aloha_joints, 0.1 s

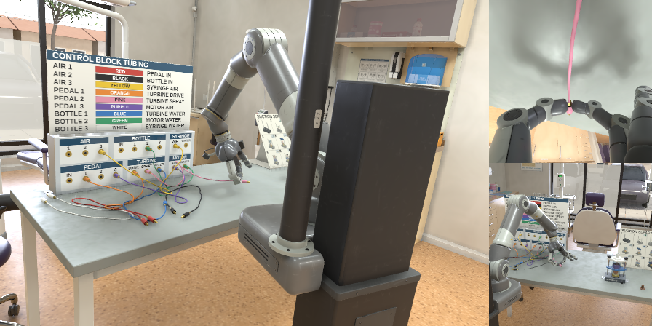R joints -14 36 -11 95 -39 72 29, 599 -48 890, -14 -40 -91, 85 -52 10, 5, tips 0 -16 158, 30 117 164, 0 12 161, -30 125 156. Torso joints 691. Base. Camera -573 540 1283, 87 -44 -24, -43 -90 10
[-0.250, 0.632, -0.190, 1.659, -0.677, 1.261, 0.500, 0.03, 0.000, -0.016, 0.158, 0.030, 0.117, 0.164, 0.000, 0.012, 0.161, -0.030, 0.125, 0.156, 0.691, 0.000, 0.000, 0.000]

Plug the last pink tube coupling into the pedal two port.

[-0.314, 0.546, -0.143, 1.708, -0.752, 1.240, 0.352, 0.00, 0.000, -0.002, 0.148, 0.030, 0.116, 0.164, 0.000, -0.013, 0.143, -0.030, 0.126, 0.156, 0.691, 0.000, 0.000, 0.000]
